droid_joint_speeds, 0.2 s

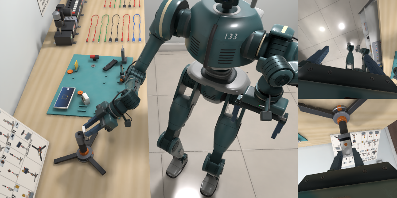R joints 23 18 -25 106 -25 -92 58, 552 -292 165, 64 -55 -54, 65 76 0, 31. L joints 129 57 -107 112 -65 98 -127, 387 253 372, 0 0 -100, 0 -100 0, 110. Torso joints 396. Base. Camera 1003 269 1025, -59 -37 -71, -53 85 0

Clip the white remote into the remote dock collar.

[-0.04, -0.01, -0.05, -0.03, -0.13, 0.06, 0.11, 1.00, 0.00, 0.00, 0.00, 0.00, 0.00, 0.00, 0.00, 0.00, 0.000, 0.000, 0.000, 0.00]
